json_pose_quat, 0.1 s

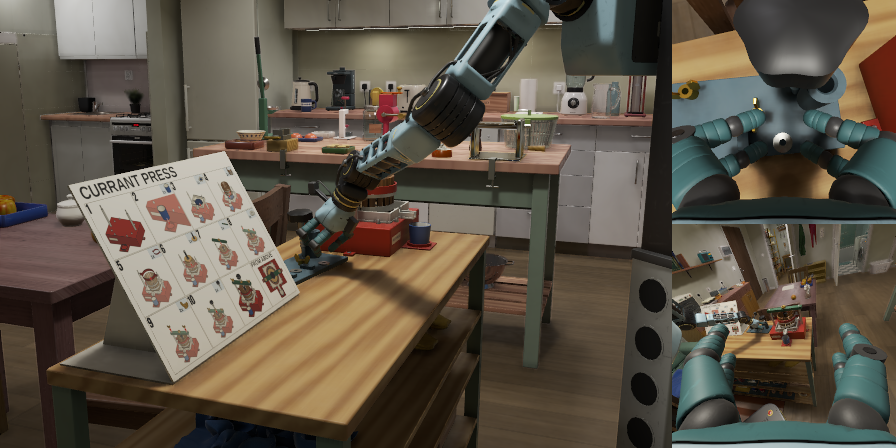R 306 -288 455, 51 84 -20, 81 -54 -22, 112, tips 19 -66 131, 19 66 131, -19 66 131, -19 -66 131. L 454 474 36, 48 27 -83, 49 -87 0, 32, tips 19 24 109, 19 -24 109, -19 -24 109, -19 24 109. Base. Camera -928 1065 424, 89 -41 -21, -42 -91 0
{"right": {"position": [0.306, -0.288, 0.455], "rotation": [0.372, -0.713, -0.300, -0.513], "gripper": 0.112, "thumb": [0.019, -0.066, 0.131], "index": [0.019, 0.066, 0.131], "middle": [-0.019, 0.066, 0.131], "ring": [-0.019, -0.066, 0.131]}, "left": {"position": [0.454, 0.474, 0.036], "rotation": [0.070, -0.927, -0.243, -0.279], "gripper": 0.032, "thumb": [0.019, 0.024, 0.109], "index": [0.019, -0.024, 0.109], "middle": [-0.019, -0.024, 0.109], "ring": [-0.019, 0.024, 0.109]}, "base": [0.000, 0.000, 0.000]}

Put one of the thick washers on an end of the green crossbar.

{"left": {"position": [0.454, 0.475, 0.030]}}
